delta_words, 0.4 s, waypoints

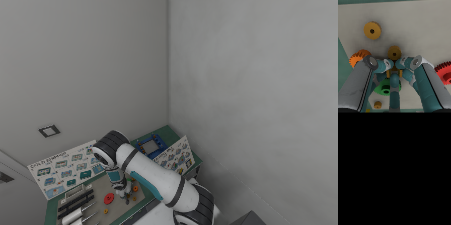R -319 989 323, -6 99 10, -92 -9 37, 19, tips 0 -17 146, 16 -6 146, 13 17 147, -8 12 145, -21 -7 147. Base. Camera 1033, 0 60 80, 100 0 0

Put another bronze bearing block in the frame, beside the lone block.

R up 8 cw 1 close 15t500503498i497502498m494492495r501499499l509503496 B500500500
